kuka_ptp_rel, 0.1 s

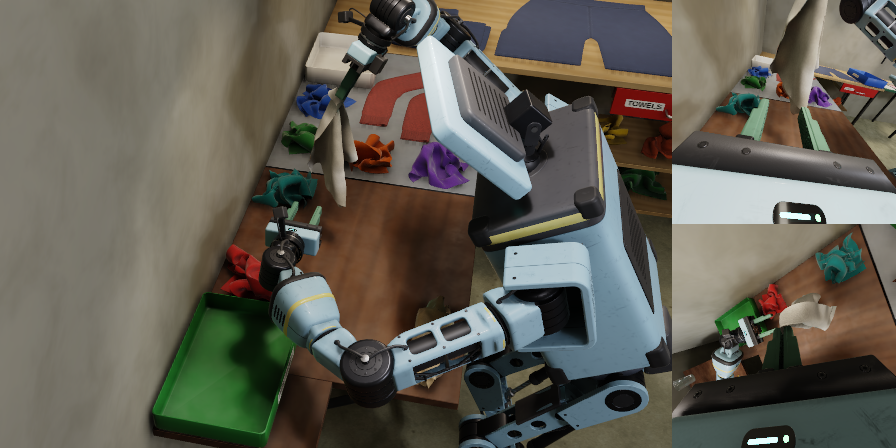R joints 146 35 -67 95 -81 101 81, 516 -144 414, 42 23 -88, -20 -92 -34, 2. L joints 103 34 -76 86 -24 45 -82, 563 -4 191, -6 -99 -8, -100 6 -1, 42. Torso joints 353. Base. Camera 260 1348 1387, 13 -74 -67, -98 -20 3

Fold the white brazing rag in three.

R: PTP_REL {A1 -0.43, A2 0.02, A3 0.43, A4 -0.38, A5 0.39, A6 -0.28, A7 -2.30}
R: GRIP(0.0)
L: PTP_REL {A1 -0.76, A2 -1.48, A3 0.82, A4 -1.79, A5 0.51, A6 0.70, A7 -1.02}
